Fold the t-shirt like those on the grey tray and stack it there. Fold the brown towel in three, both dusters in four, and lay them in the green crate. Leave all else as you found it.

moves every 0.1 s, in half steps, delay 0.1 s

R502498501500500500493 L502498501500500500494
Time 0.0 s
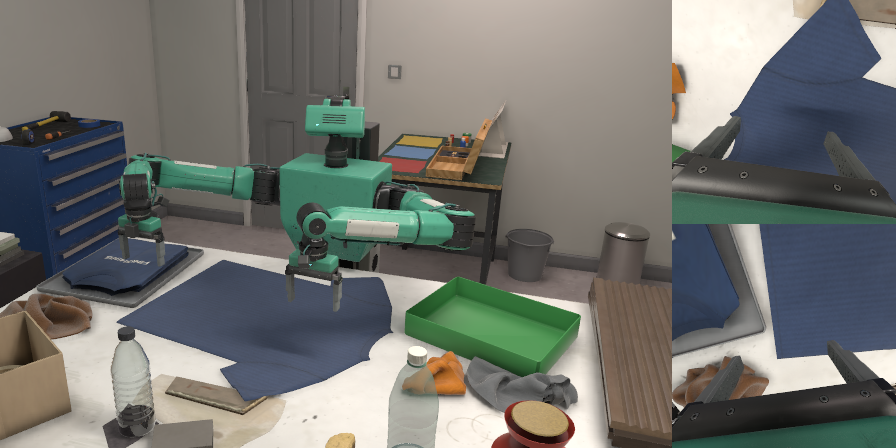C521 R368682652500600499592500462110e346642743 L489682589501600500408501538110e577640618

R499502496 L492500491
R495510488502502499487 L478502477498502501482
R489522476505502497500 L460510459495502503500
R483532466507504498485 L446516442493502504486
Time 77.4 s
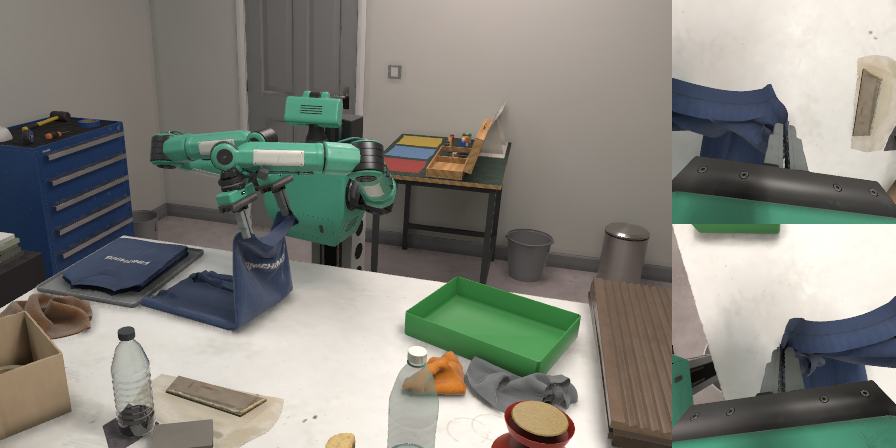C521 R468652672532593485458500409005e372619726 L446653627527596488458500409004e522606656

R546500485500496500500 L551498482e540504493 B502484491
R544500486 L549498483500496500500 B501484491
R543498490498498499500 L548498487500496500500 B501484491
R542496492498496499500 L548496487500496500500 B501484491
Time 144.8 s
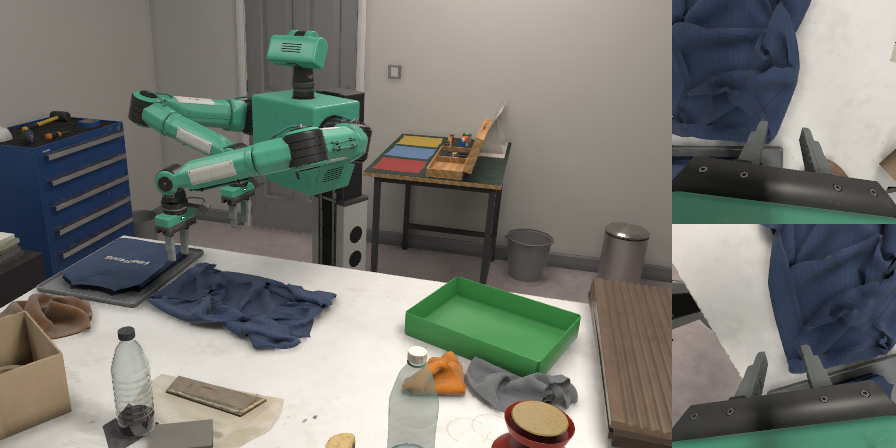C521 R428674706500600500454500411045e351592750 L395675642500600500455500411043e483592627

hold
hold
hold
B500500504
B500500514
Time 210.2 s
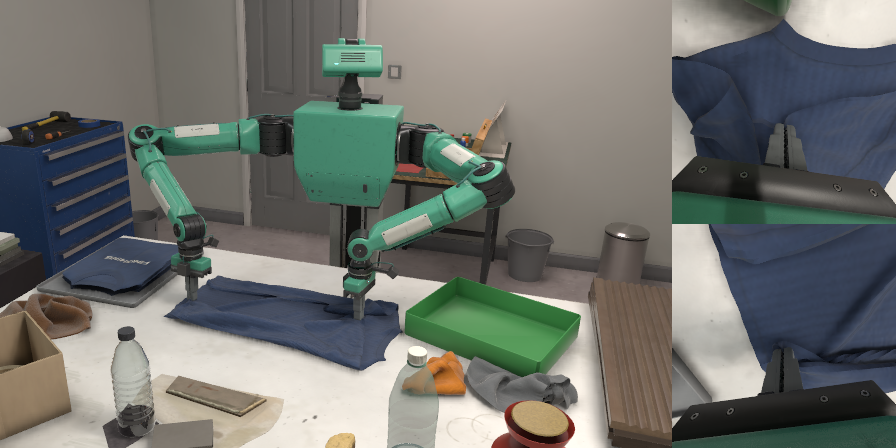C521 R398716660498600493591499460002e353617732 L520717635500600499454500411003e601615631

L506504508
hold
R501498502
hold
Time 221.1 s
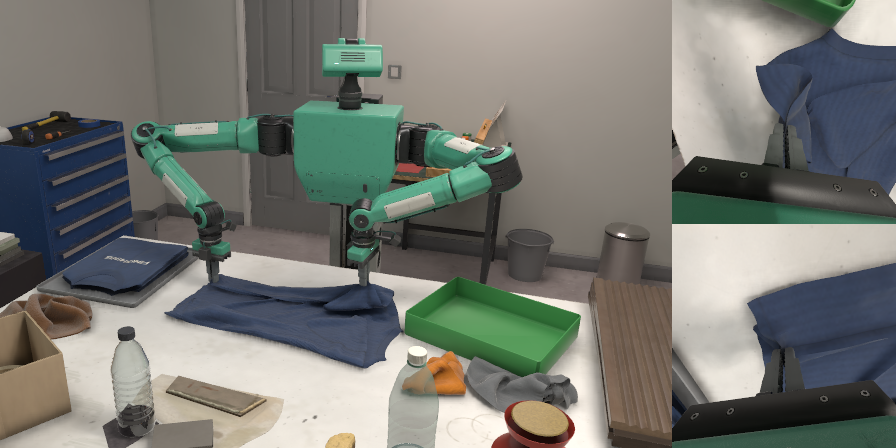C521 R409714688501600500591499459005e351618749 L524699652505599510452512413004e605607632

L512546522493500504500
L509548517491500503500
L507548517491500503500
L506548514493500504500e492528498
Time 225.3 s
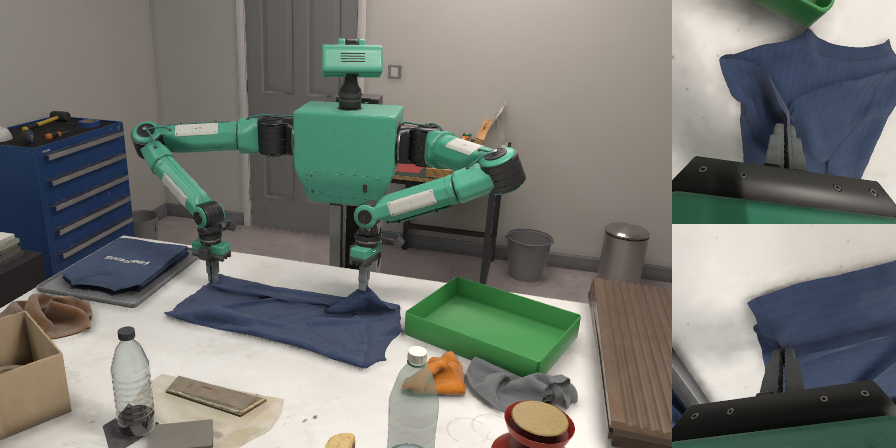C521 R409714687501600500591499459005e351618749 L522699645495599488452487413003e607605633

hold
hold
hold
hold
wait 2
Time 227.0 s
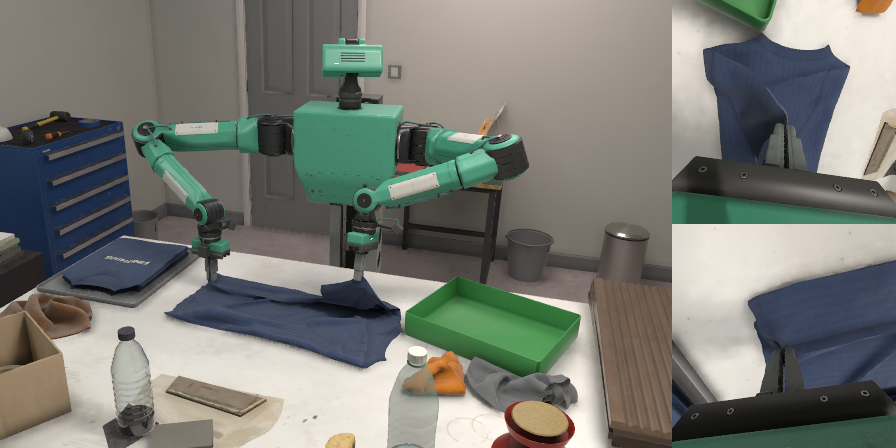C521 R407712686498600494591499459005e351617751 L518684631490596474456472415003e609597635

R499494498493500504500 L490478464486498506500
R497496495493500504500 L491488466486498506500
R497498495493500502500 L491498468485498508500
R499498496493500502500 L491506468485498508500
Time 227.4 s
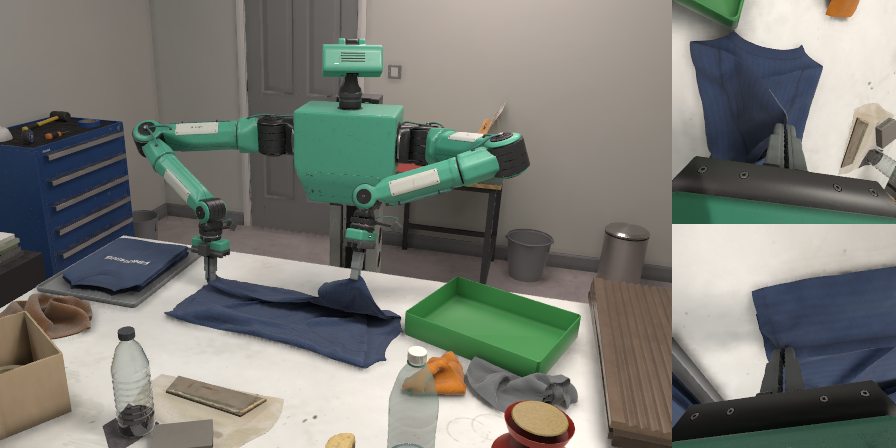C521 R406712685496599488591499459005e351618753 L515682623485592464459461418003e610598635

R499498496493500504500 L493514469486500506500
R499500496493500504500 L492524470486500506500e493518494
R499502496493500502500 L492534470485498508500
R499504496493500502500 L492542472485498508500
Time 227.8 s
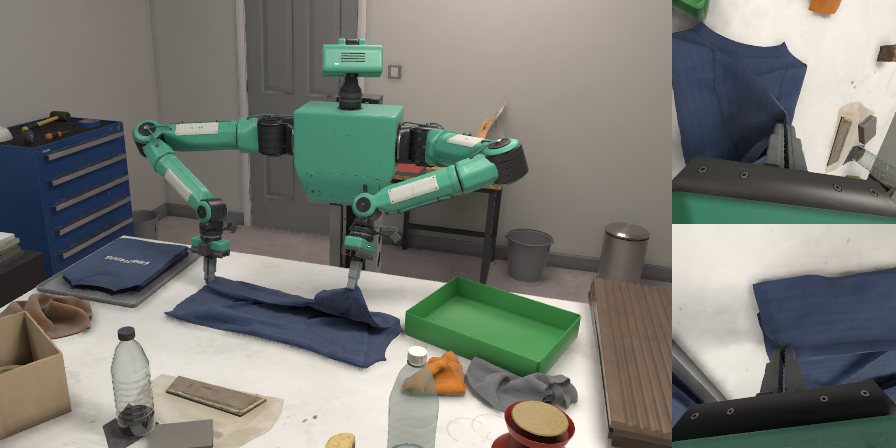C521 R406712684494598483591499459005e351618754 L513687616481587454461451422003e608602634

R499506496494500505500 L491552474488498507500
R499506496494500505500 L493556475488498507500
R499504496495500503500 L496556480488498507500
R501504496495500503500 L496552484488500505500e487544496
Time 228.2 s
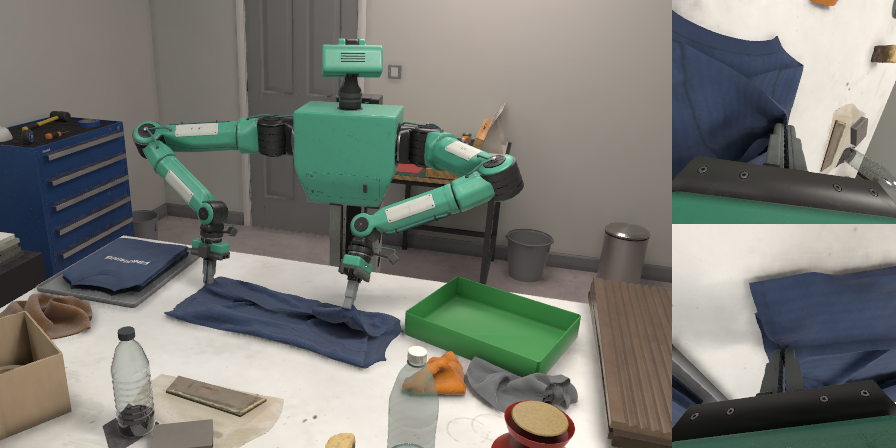C521 R405714682491597478591499459005e351619753 L511701610478581445465441427003e606614632

R501504498495500503500 L499542489493500504500e490530497
R500502500 L500530494495500503500
L501514498
R502498501
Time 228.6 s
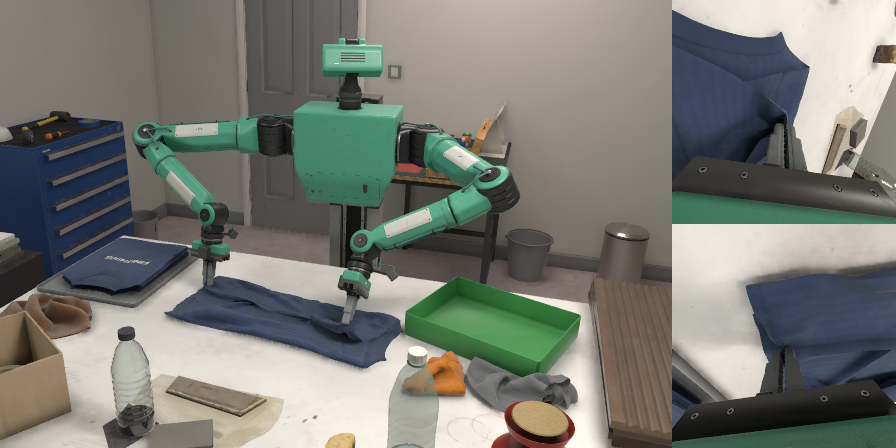C521 R405715682490597477591499459005e351619753 L510707609476579443466438429003e605619632

hold
L502498501
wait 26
R501500502496500501500 L503510503502500501500
R499504502493500502500 L503522505502500499500
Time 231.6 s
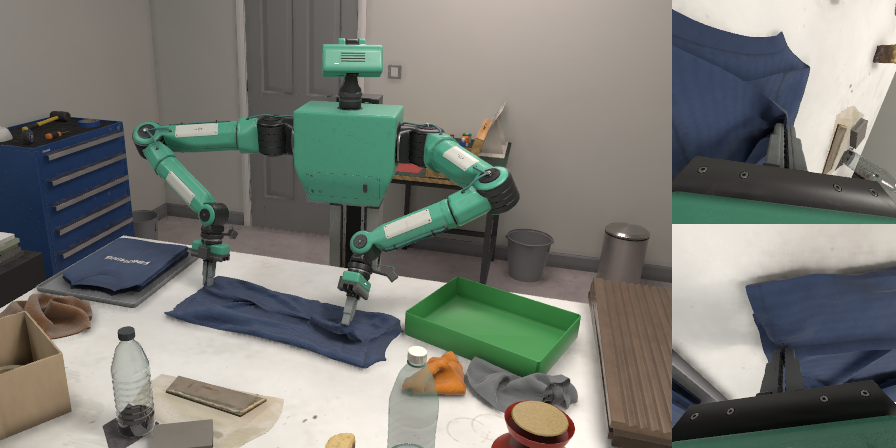C521 R405715682490597476591499459005e351619753 L510707608476579443466438429003e605620632

R499506504493500504500 L504528507502500499500
R499504504493500504500 L504530507504498499500
R501504502493500504500 L504530507504498499500
R501504502493500504500 L504524507504500499500
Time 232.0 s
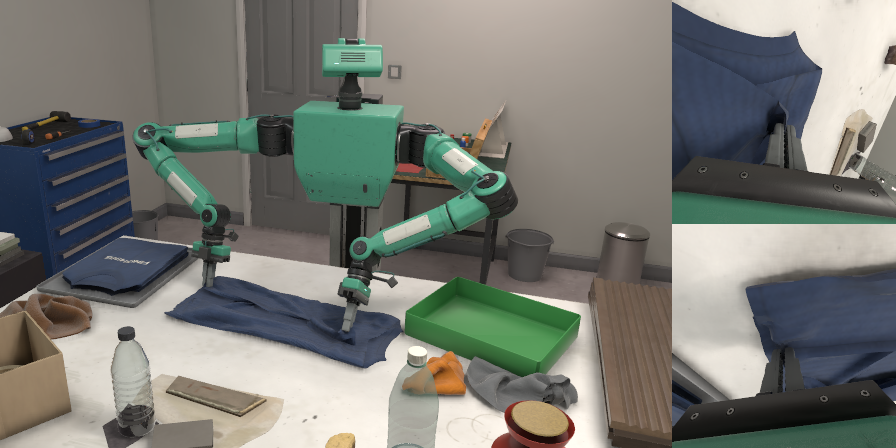C521 R404716682488595471591499459005e351620754 L511714610478581445466441427003e603624632

L503512505
L502502501
hold
hold
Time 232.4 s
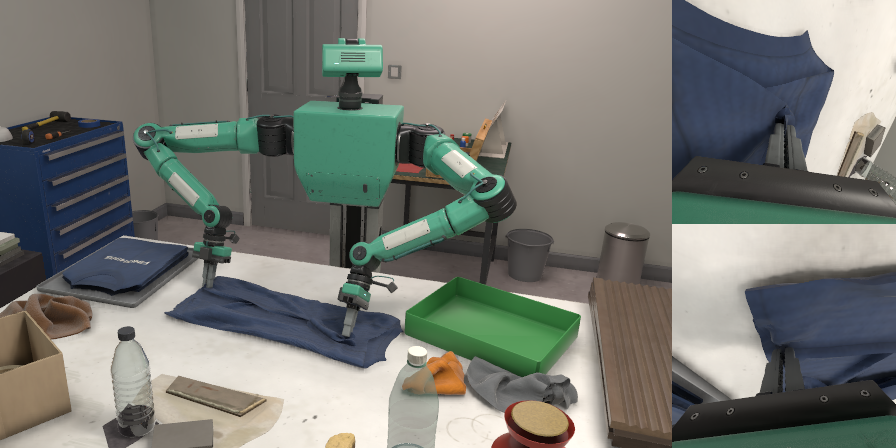C521 R404717682487594469591499459005e351620754 L511716610478582447466442426003e603625632

hold
hold
R499500502
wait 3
R497496503500500500509 L501494498500500500511
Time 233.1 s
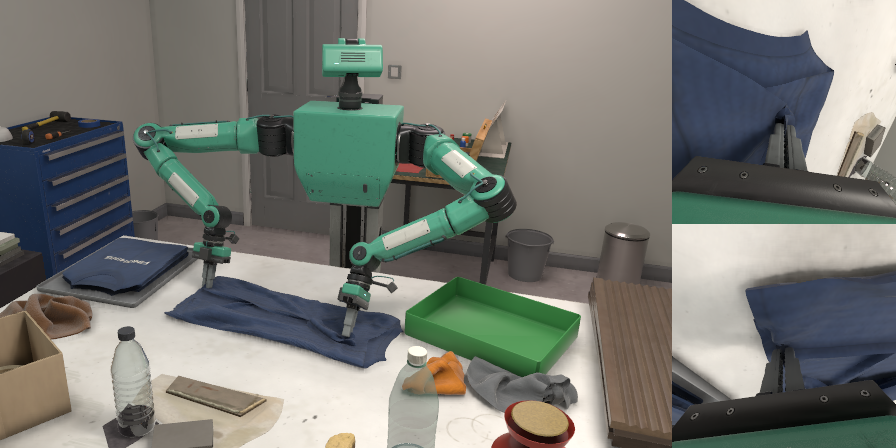C521 R404717682487594469591499459005e351620754 L511716610478582446466442426003e603625632

R493494504500500500523 L500492494500500500525
R490494505 L497490491
R489494507500500500511 L495488488500500500507
R490490505 L494486486e489484495
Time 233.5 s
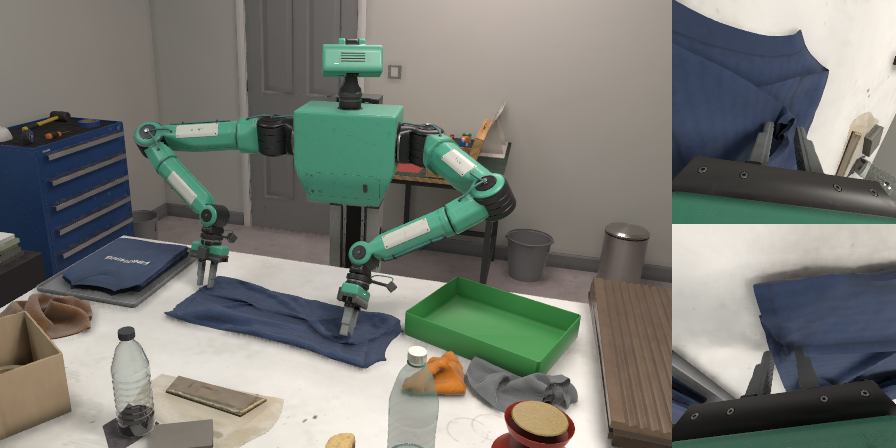C521 R402716683487594469591499459036e351619758 L510714608478582447465442426034e603623632

R493486504 L493484483
R497474503505504497500 L495476482505500497500
R501462502511510493504 L496468484510500495506
R502450501514514489500 L494456484514500494500
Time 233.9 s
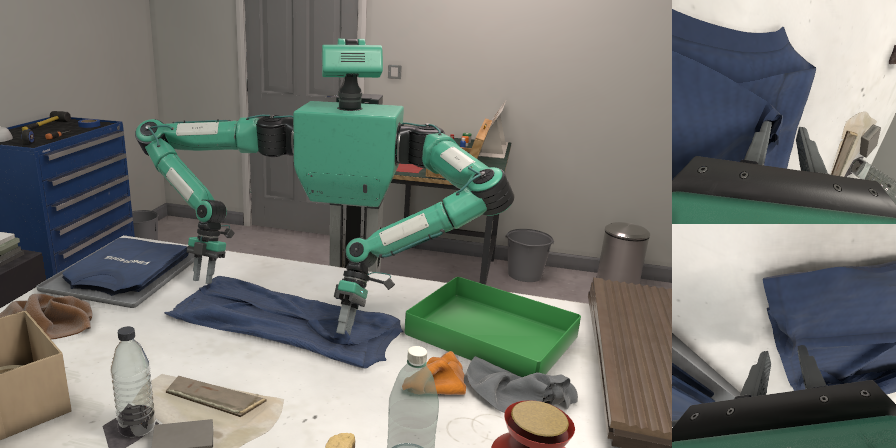C521 R400710684489596475589498454040e351618762 L508709603481585451464447423040e600617631

R502442501517518486500 L493448481519500493500
R508440500516522488500 L493446481521500492500
R513440500516526490500 L494448484521500492500e480448498
R517444499515528492500e497488476 L500452485521500492500
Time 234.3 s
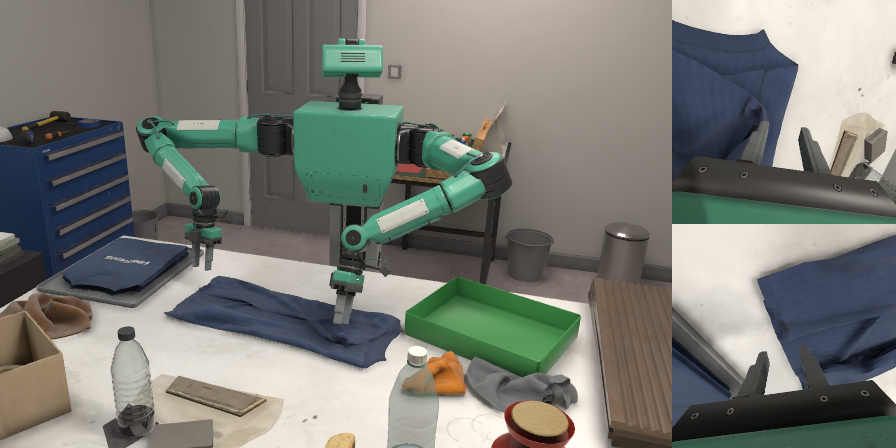C521 R401699684494599486581497441040e351616763 L506699599485592463462460417040e597606630

R523444499513528491500e497484470 L502452486521500492500
R530448498513526491500e496486465 L505456489521500492500
R532456499512526493500e498492464 L507462492519500491503
R528464498510522495500e502492467 L506468493516500494500
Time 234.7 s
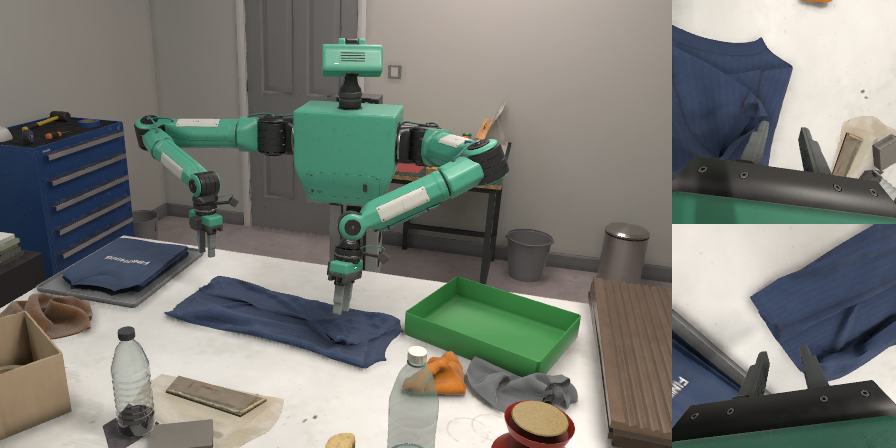C521 R408687683499600498565499424040e351613756 L507688596492598479459478411043e595599630

R521476498506514495500e501492475 L505478497511500497500
R513486500503506497500 L504488501505500497500
hold
hold
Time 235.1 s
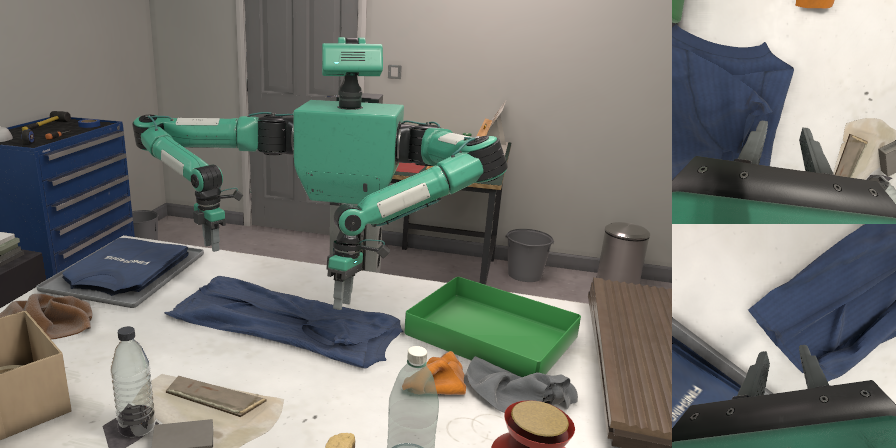C521 R410684683501600500561499421040e351612754 L507686596494598483459482411043e594598630

L504498501
hold
hold
hold
hold
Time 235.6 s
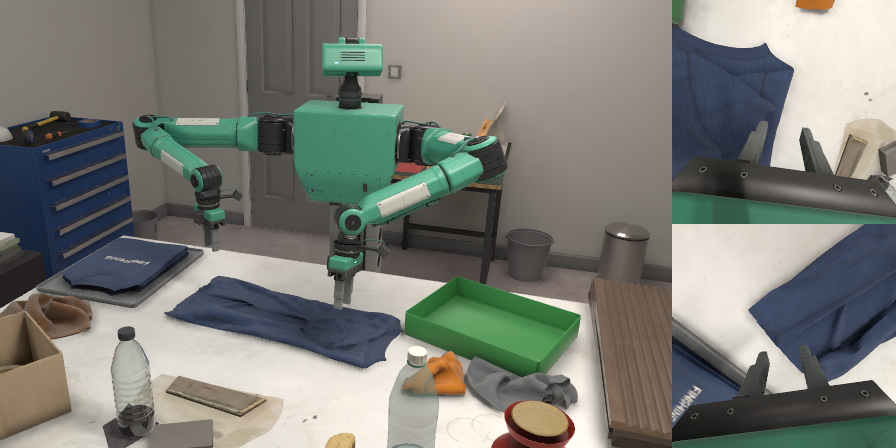C521 R410684683501600500562499421040e351612754 L507686596494598483459482411043e594598630

R513498498500504500500 L504500501
R526498495500506500500 L504500499502500501500
R540498491499508502500 L507500496
R552498486499512502500 L508502494502500499500
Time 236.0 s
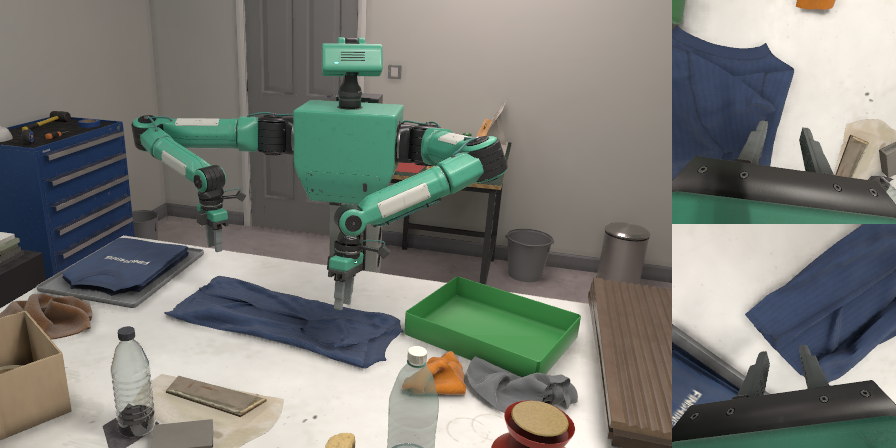C521 R414684681501600500558499419040e351612748 L508686595494599484459483410043e595598630

R563496484500516500500e510490419 L510502495502500499500e494506498
R573496480500518500500e514488404 L510504495502500499500e500510500
R582496479500518500500e523490396 L511504493502500499500
R590498477500520500500 L511506493504500499500
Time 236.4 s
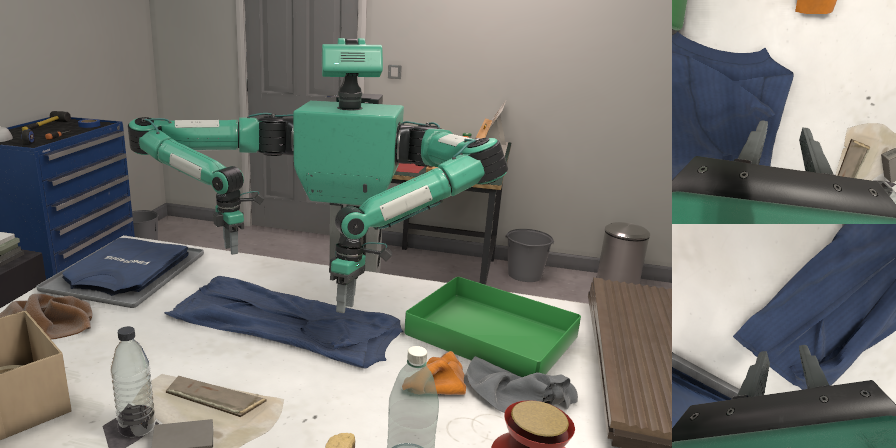C521 R430684677501600500547500412040e354610728 L509688593495599486459486410043e595600630

R593498476500522500500 L512506493504500499500
R595498474500524500500 L513508491504500499500
R595498474500524500500 L513510491505500497500
R595496474500524500500e565502394 L512510493505500497500
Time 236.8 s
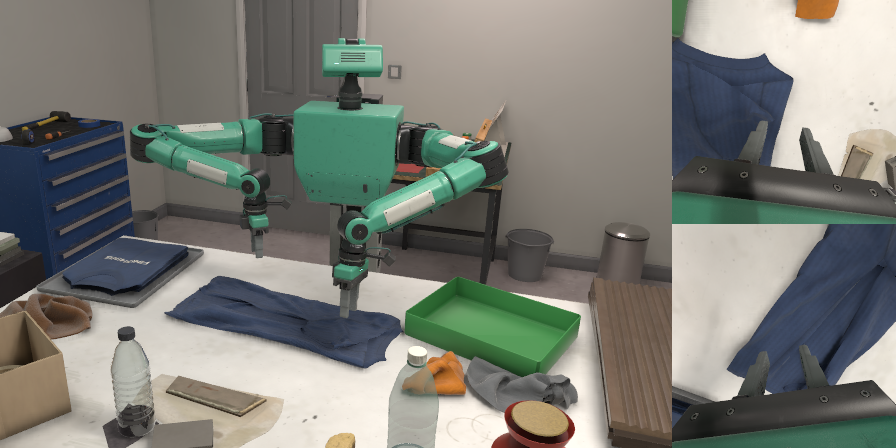C521 R451684671501600500531500405040e365611703 L512690591496599490459490410043e595602630

R593498474500526500500e574498399 L510510495504500499500
R593496474498526499500 L509510492504500499500
R591498475498524499500 L509512492503500497500
R587500476500524500500 L509514497503500497500
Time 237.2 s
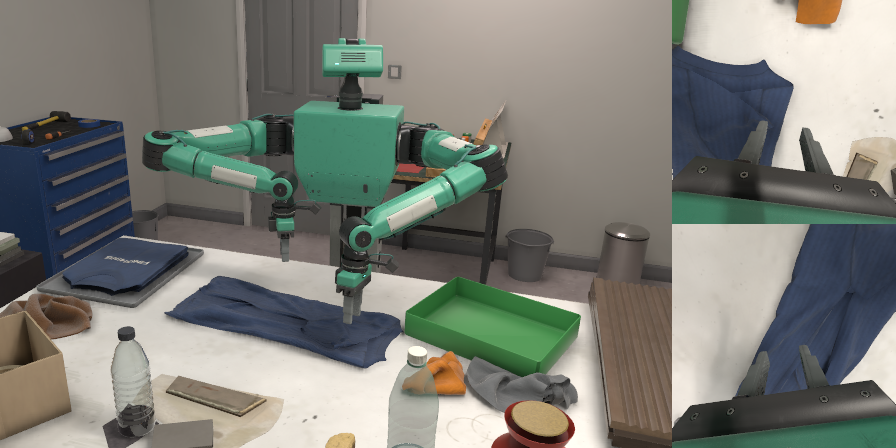C521 R471684665500600500512500401040e381611682 L514693589498600494458493409043e594604629

R583498473500524500500 L507512496504500499500
R583498473498522499500 L508514494504500499500
R585502473496518499500e581504447 L507514496505498497500
R588506472496516501500 L507514498505500497500
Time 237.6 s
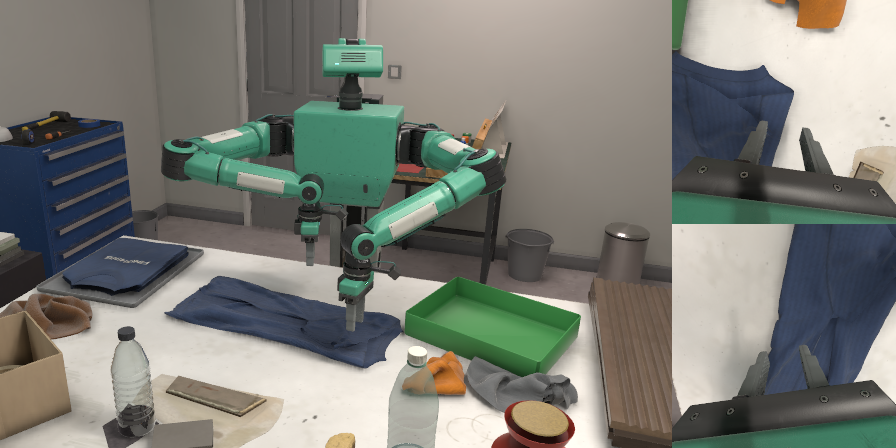C521 R490684658500600500495500400040e399613669 L516696588499600497459497409043e593607629

R588508470496514501500 L505516497504500499500
R590512471496514499500 L505516497504500499500
R590518473498516499500 L505516497503500497500
R586520471498516499500 L505516497503500497500
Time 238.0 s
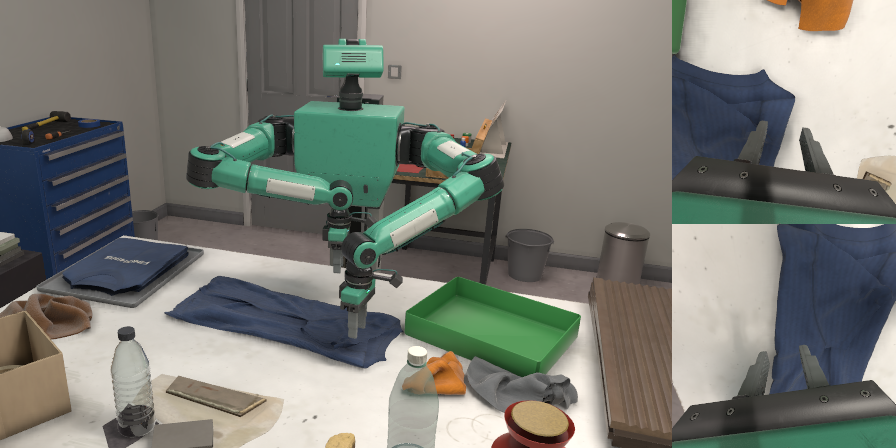C521 R511687652500600498483498401040e419616659 L517700587501600501459501409043e592609629

R581522472496514501500 L505516497505500497500
R579526474496514501500 L504516499
R572528476496514499500 L502516501504500499500
R563528479496514499500 L502518501505500497500
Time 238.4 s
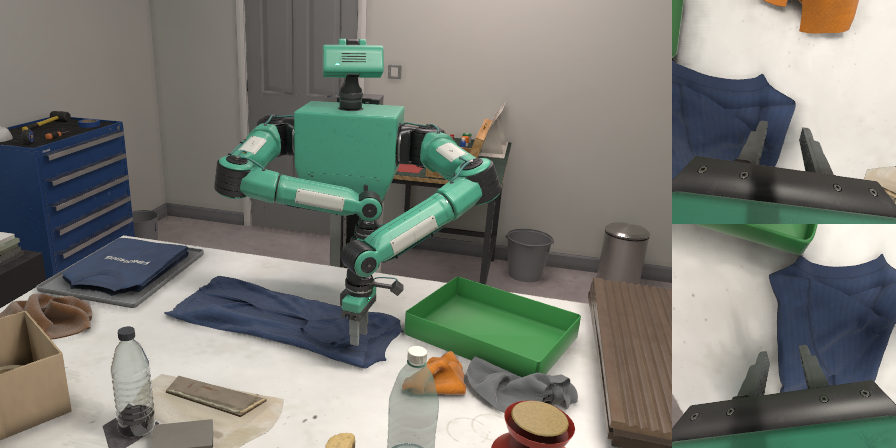C521 R528693645499600496472496404040e438621655 L518704586502600504459505409043e590613628

R551530482496514501500 L502518501
R544530484496514501500 L502518501
R534528489496514499500 L501518502
R523528494496512499500 L501520502
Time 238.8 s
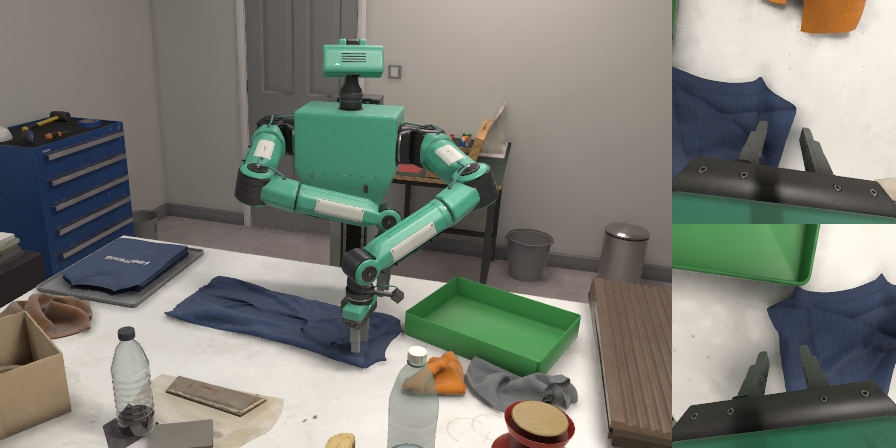C521 R539700641498600494462494408040e449626655 L519709586503600506459506409043e589615628

R512530495498506499500 L500520500
R509532498 L500518500
R506532500 L499518502
R506530500 L501518502
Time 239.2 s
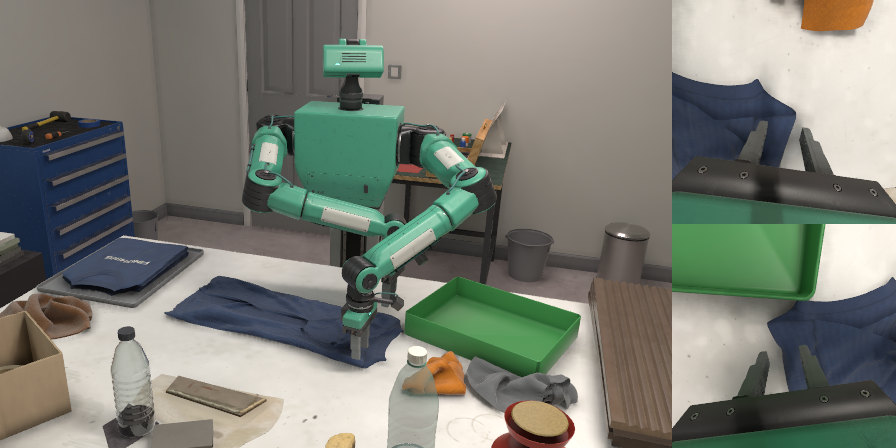C521 R541707640498600494459494409040e453630655 L519714585503600506459506409043e588618628

R506530500 L501516502
R504526501 L499512502
R499522502 L498510501
R499520502 L499508502
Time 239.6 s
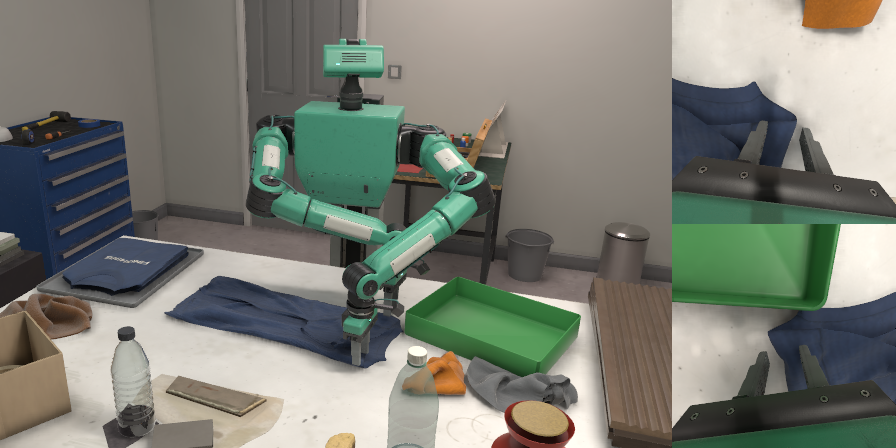C521 R543714640498600494459493409040e455634656 L519717585503600506459506409043e588620628

R499516502 L499506504
R499510502 L499504504
R499504502
L499500502
